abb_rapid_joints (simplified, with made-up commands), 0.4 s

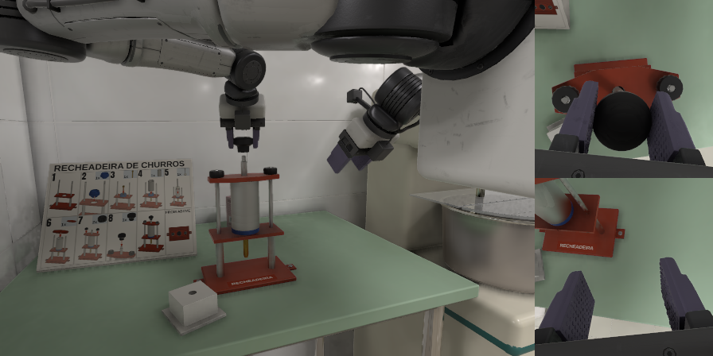R joints 94 15 -104 134 -140 91 108, 399 24 1106, 69 18 -70, 26 -97 0, 60. L joints 98 54 -97 120 66 -68 -123, 539 213 1153, 53 -13 -84, -25 -97 -1, 45. Torso joints 422. Base. Camera -161 387 1174, 94 -31 -15, -32 -95 -1
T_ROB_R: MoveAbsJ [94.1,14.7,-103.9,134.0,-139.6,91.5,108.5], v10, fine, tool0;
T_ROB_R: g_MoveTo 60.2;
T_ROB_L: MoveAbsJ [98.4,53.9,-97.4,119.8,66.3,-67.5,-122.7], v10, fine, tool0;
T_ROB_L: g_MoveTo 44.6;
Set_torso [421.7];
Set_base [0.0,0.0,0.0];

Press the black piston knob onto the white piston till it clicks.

T_ROB_R: MoveAbsJ [94.1,14.8,-103.9,133.9,-139.6,91.4,108.5], v10, fine, tool0;
T_ROB_L: MoveAbsJ [96.9,52.1,-97.6,117.0,65.2,-66.2,-123.2], v50, fine, tool0;
T_ROB_L: g_MoveTo 31.8;
